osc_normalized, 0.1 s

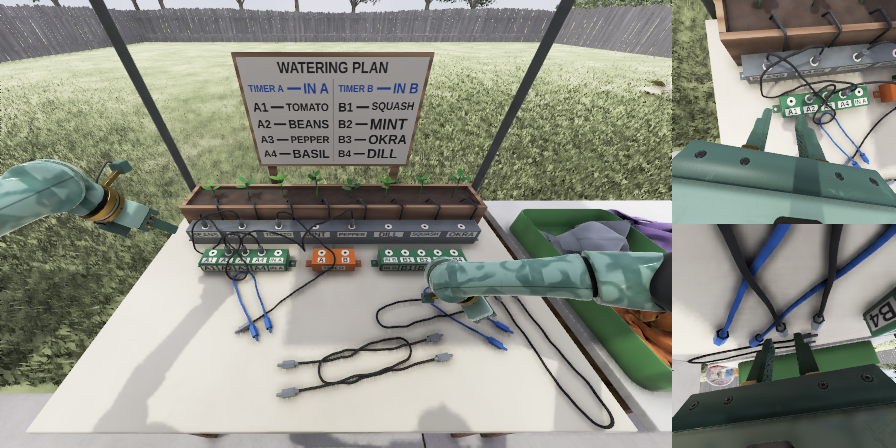R 435 -375 35, 9 -71 -70, 99 13 0, 28. L 558 419 194, 47 -16 -87, -34 -94 -1, 34. Base. Head 0 43. Camera 159 0 574, 73 0 -68, 0 -100 0

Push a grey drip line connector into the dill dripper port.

[0.001, 0.000, -0.015, 0.000, 0.000, 0.000, 0.49, 0.000, 0.000, 0.000, 0.000, 0.000, 0.000, 0.39, 0.000, 0.000, 0.000, 0.000, 0.000]
